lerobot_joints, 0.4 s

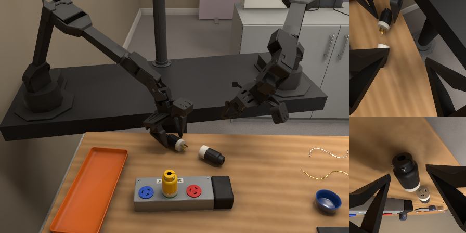R joints 60 31 90 -11 39 26, 346 -20 26, 28 24 -93, -66 75 0, 65. L joints 32 17 96 36 70 60, 361 150 121, -28 -47 -84, -68 71 -17, 66. Camera 1041 -105 644, -79 10 -60, 14 99 -1
{"right_j1.pos": 60.2, "right_j2.pos": 30.5, "right_j3.pos": 90.1, "right_j4.pos": -11.1, "right_j5.pos": 39.2, "right_j6.pos": 26.4, "right_grip.pos": 98, "left_j1.pos": 32.0, "left_j2.pos": 17.3, "left_j3.pos": 95.6, "left_j4.pos": 35.6, "left_j5.pos": 70.3, "left_j6.pos": 59.7, "left_grip.pos": 99}

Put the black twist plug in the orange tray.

{"right_j1.pos": 60.2, "right_j2.pos": 31.0, "right_j3.pos": 90.3, "right_j4.pos": -11.3, "right_j5.pos": 38.5, "right_j6.pos": 26.5, "right_grip.pos": 65, "left_j1.pos": 32.0, "left_j2.pos": 17.3, "left_j3.pos": 95.6, "left_j4.pos": 35.6, "left_j5.pos": 70.3, "left_j6.pos": 59.7, "left_grip.pos": 99}
